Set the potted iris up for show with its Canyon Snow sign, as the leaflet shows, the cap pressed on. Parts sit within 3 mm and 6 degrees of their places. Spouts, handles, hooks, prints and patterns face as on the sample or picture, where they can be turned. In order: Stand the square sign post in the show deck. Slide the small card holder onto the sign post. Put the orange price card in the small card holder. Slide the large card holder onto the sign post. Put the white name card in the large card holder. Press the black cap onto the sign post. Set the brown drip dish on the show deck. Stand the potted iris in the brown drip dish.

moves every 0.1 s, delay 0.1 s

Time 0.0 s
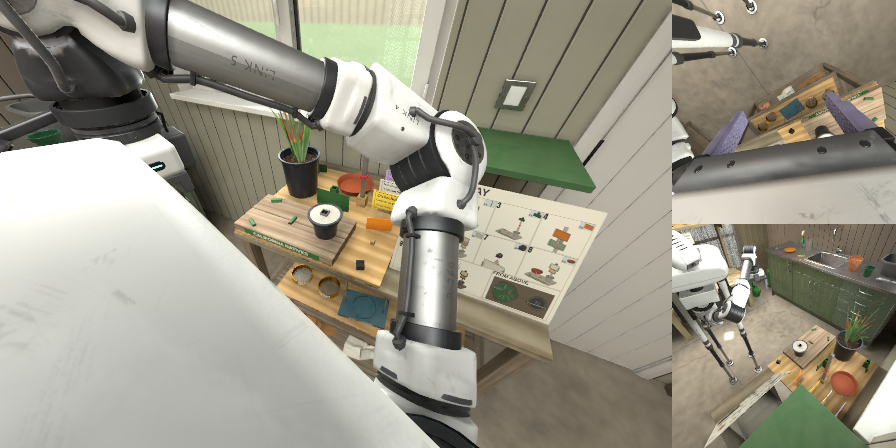C542 R449554307499600500429500570110e531534320 E543542

hold
R500497500
R500491500e500491500
R500482500e500482500
R500476500e500476500
R500473500e499475499
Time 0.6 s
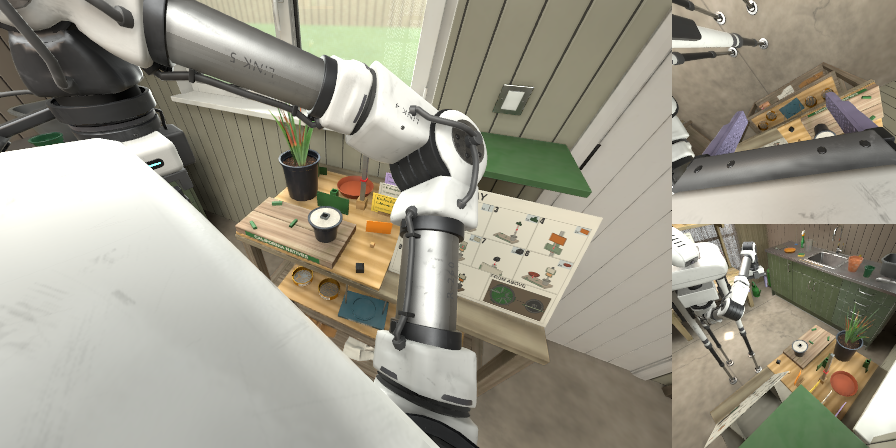C542 R449554307499600500429500570110e531535319 E543542

R500475500e499477499
R500480500e500480500
R500481500e500480500
R500483500e501481501
R500490500e501487502
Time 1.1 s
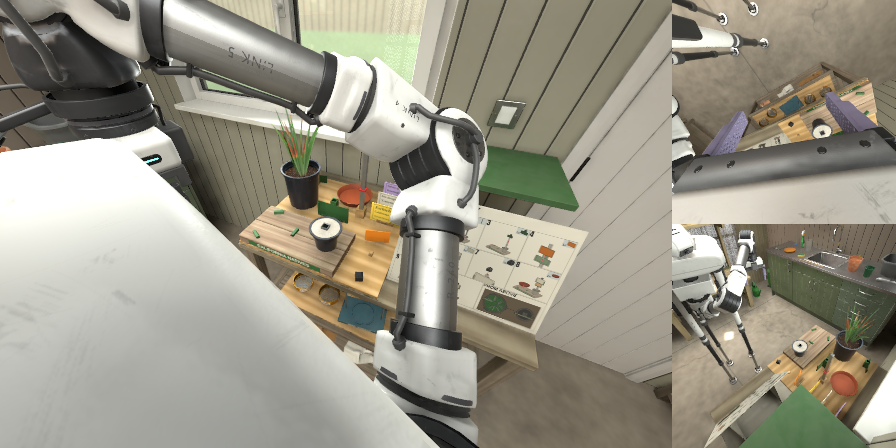C542 R449553307499600500428500570110e531535319 E543542

hold
hold
hold
hold
R505500500500501500500
R513501501501502500500
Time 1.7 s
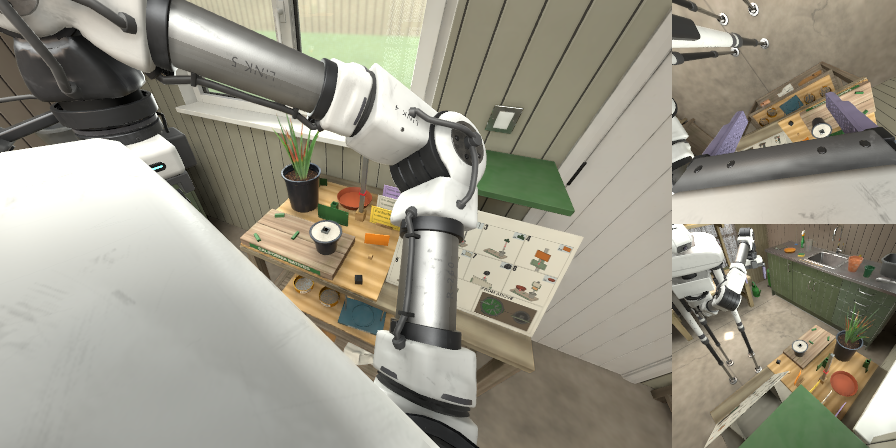C542 R449555307499600500429500570110e531535320 E543542

R525501502501504499500
R536501502501506498460
R547502502501508498460
R554503502502509498460e553500474
R557504503502509497500e555500468
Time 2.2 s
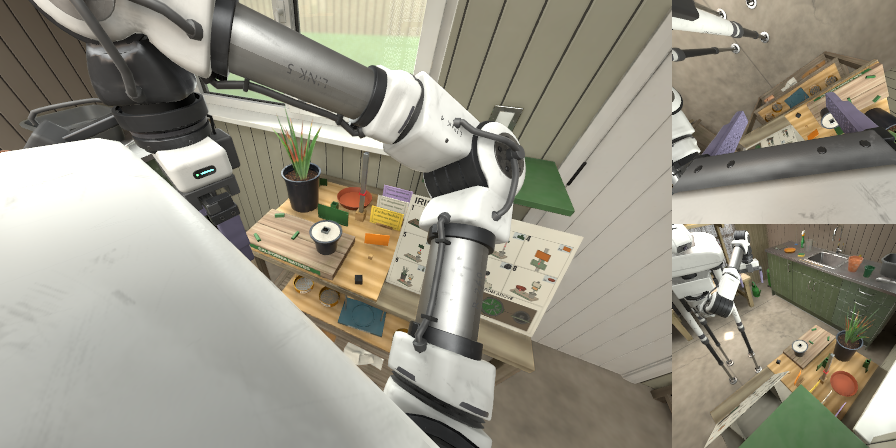C542 R467556308501600502436499577103e551537313 E543542

R558503502501509497460e552503466
R557503502501510497460e550503460
R558504502501510497466e549499451
R558503502502509496500e545497444
R558502502502509496500e539497441
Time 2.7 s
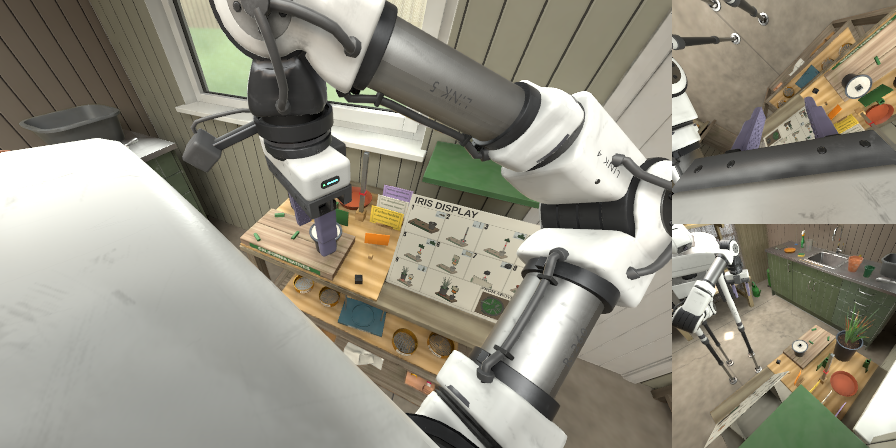C542 R495557309506600504449500586049e572538295 E543542

R557502502501510497500e533498439
R557502502501510497500e527499439
R558502502501510497500e520500441
R558502502501510496500e514500444
R557502502501510496500e509500448
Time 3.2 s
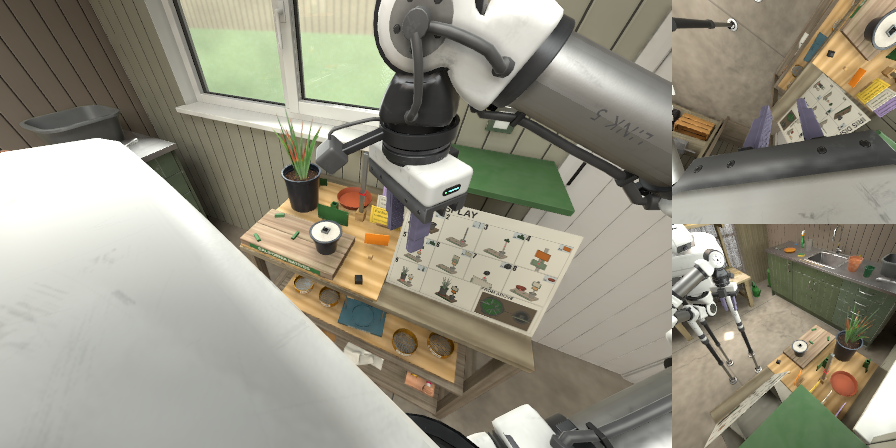C542 R525559310512599505465500594036e588538263 E543542

R557502502501510496500e506501454
R557502502501510497500e504502460
R558502502500510497500e498496460
R558502502500510496500e495494464
R557501502501510496500e492491469
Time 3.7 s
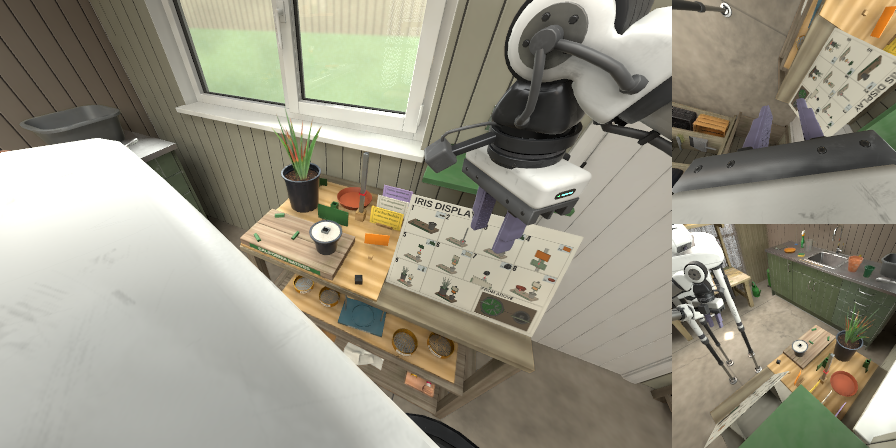C542 R556560310518598503483500598036e591538238 E543542

R557502503501509496500e492491475
R558502502500509496500e496496484
R558502502500510497500
R556502502501510497500
R550502502501508496500
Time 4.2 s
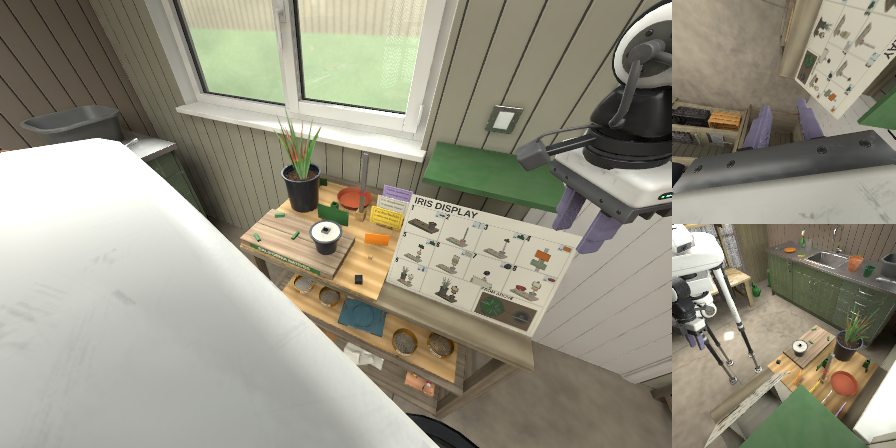C542 R587561310524597499500501600036e588536227 E543542

R542502502500507497500
R529501502500505498500
R517501502500503498500
R508500502
hold
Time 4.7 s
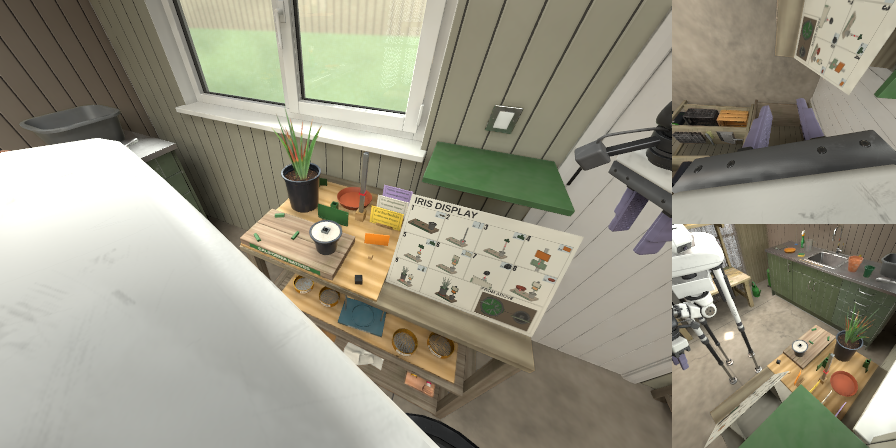C542 R606562310528596497512500599036e589537227 E543542

hold
hold
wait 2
B500501500
B500503500
B500506500
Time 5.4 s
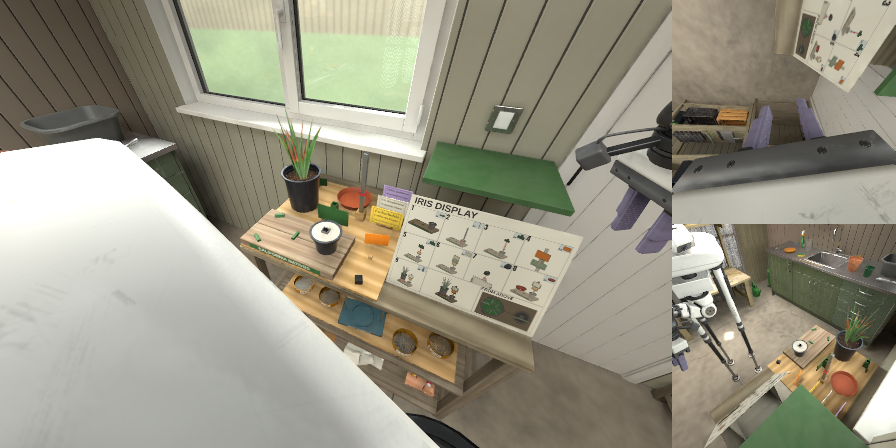C542 R607562311529596497512500599036e589537228 E543542

B500509500
B499511500
B499514500
B499516501
B500518501
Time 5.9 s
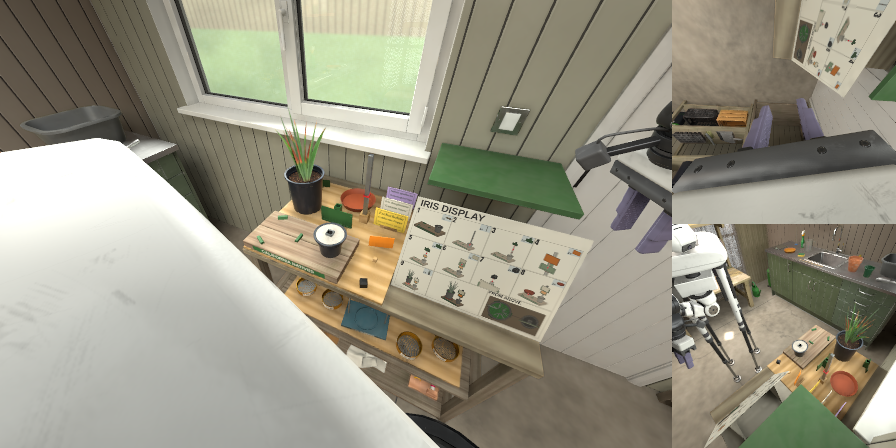C542 R607562311529596497512500599036e589537228 E543542

B499520501
B499523500
B499525500
R499500500 B499527500
B499529501
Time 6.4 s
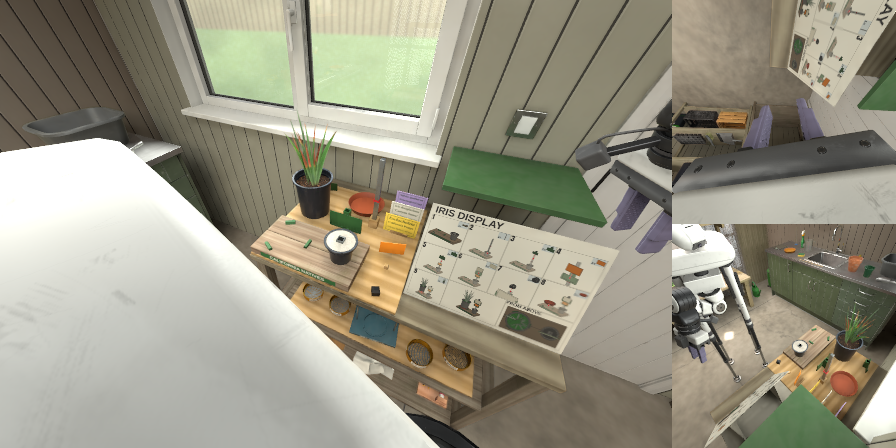C542 R607562311529596497512500599036e589537228 E543542

B499531501
B499533501
B499534500
B499536500
B498538501
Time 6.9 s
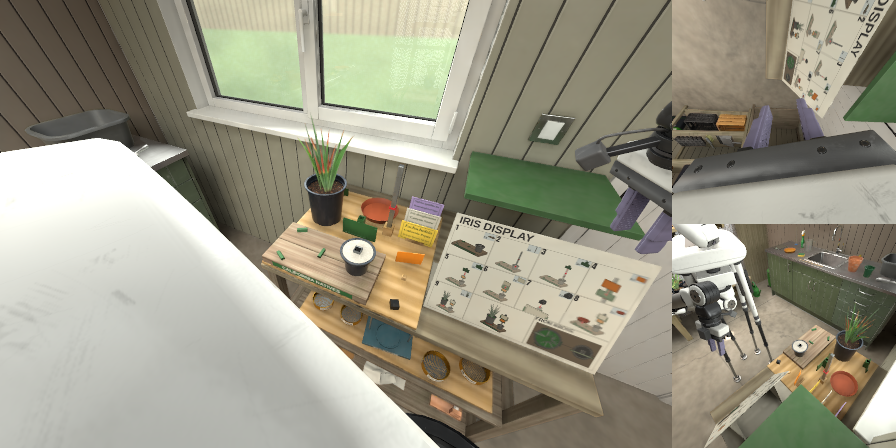C542 R607562311529596497512500599036e589537228 E543542

B498540501
B498541501
B499542501
B499543501
B498544501
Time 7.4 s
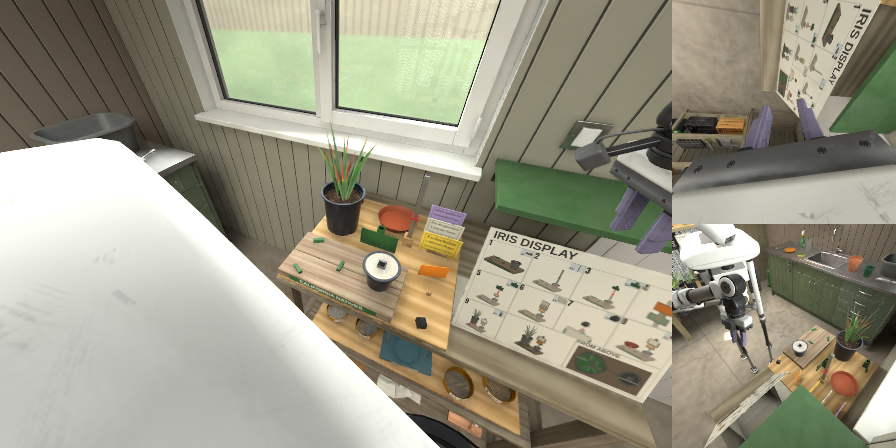C542 R607562311529596497512500599036e591537226 E543542

B498545501
B498545501
B498546501
B498547501
B498547501
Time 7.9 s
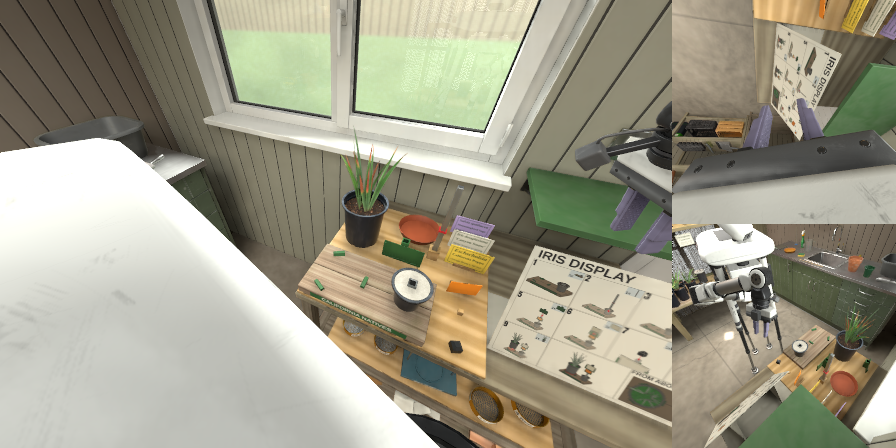C542 R607562311529596497512500599036e591537226 E543542

B498547501
B499547501
B499548501
B498547501
B498547501
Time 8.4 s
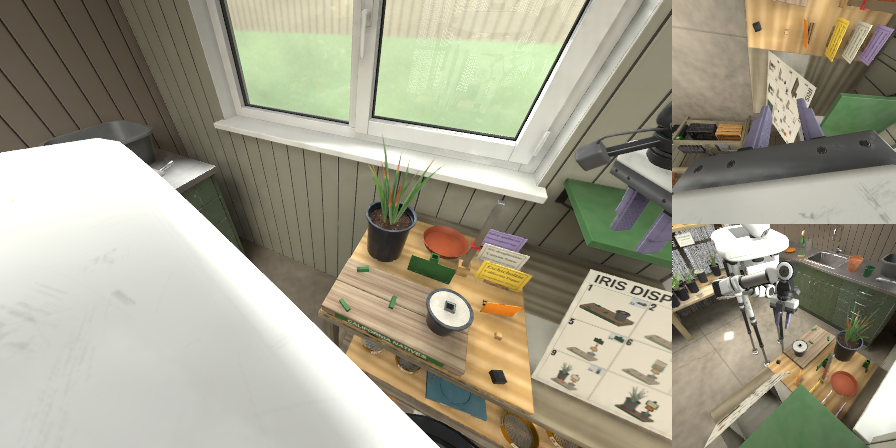C542 R607562311529596497512500599036e589537227 E543542

B498546501
B498546501
B498545501
B499545500
B499544500
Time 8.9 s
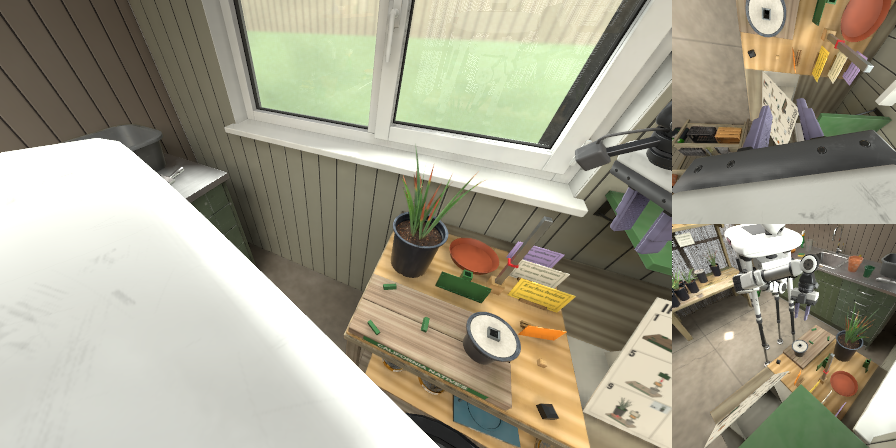C542 R607562311529596497512500599036e591537226 E543542

B498542501
B498541501
B498540501
B499538501
B499536501
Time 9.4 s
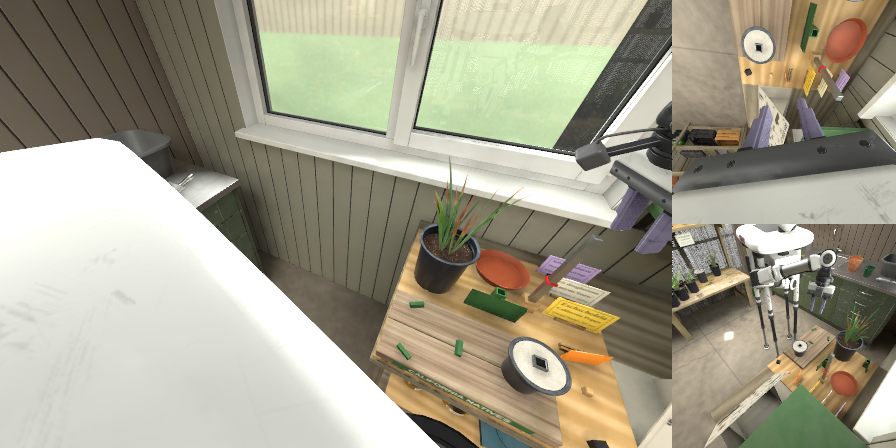C542 R607562311529596497512500599036e591537226 E543542

B499535501
B498534500
B498532500
B499530501
B499528501
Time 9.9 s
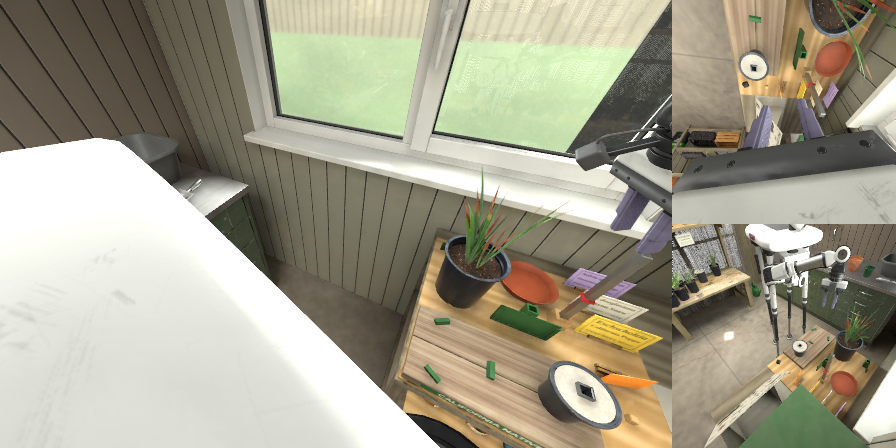C542 R607562311529596497512500599036e590537226 E543542

B499525501
B499523500
B500521500
B500519500
B499517501
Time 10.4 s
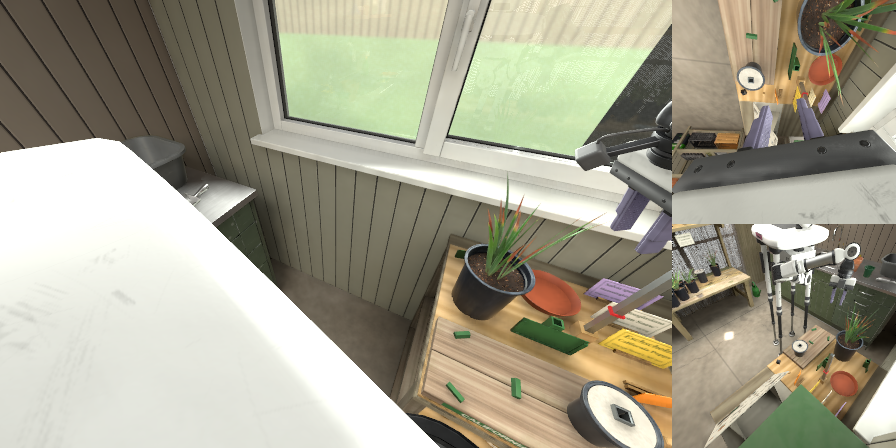C542 R607562311529596497512500599036e590537227 E543542

B499514501
B499512500
B500509500
B500507500
B500504500
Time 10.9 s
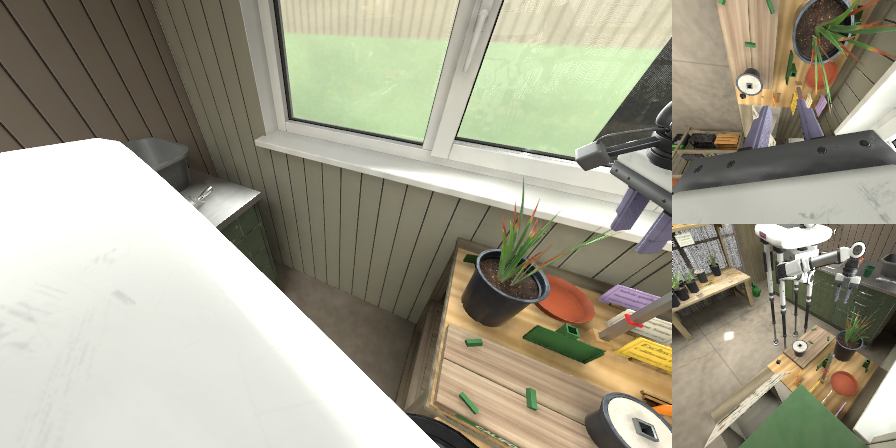C542 R607562311529596497512500599036e589537227 E543542

hold
hold
hold
hold
hold
R505502500500501500500
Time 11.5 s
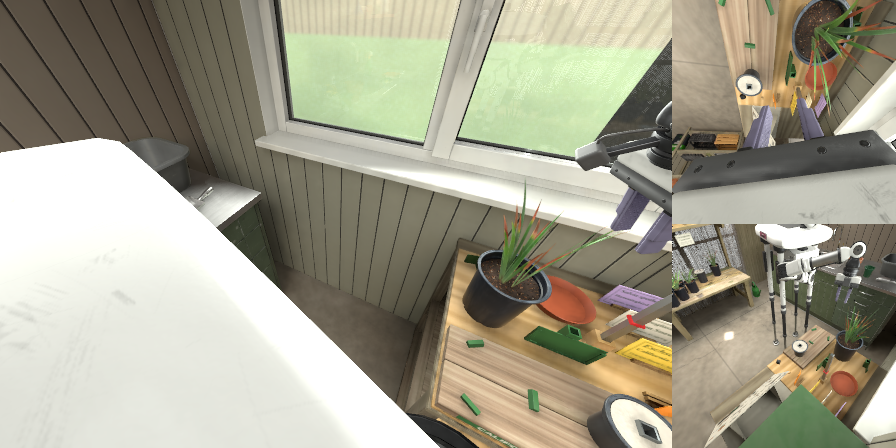C542 R607562311529596497512500599036e589537228 E543542

R512504500500502499500
R524507501500504499500
R534510501500505498500
R544514501500506498500
R551516501499508497500
